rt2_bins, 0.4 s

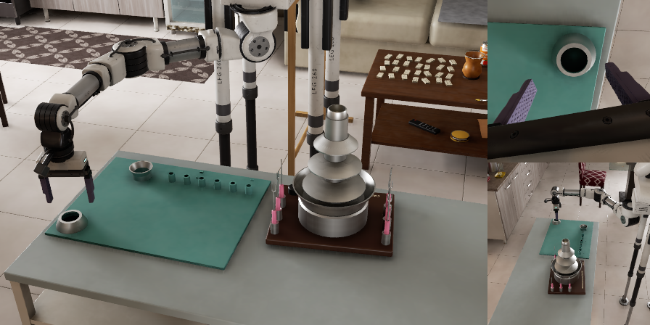R 820 -301 90, 0 2 -100, 26 -96 -2, 95. Base. Camera 1972 572 1024, -80 -29 -53, -32 95 -4

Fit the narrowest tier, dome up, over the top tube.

0 130 122 110 128 128 128 35 128 128 128
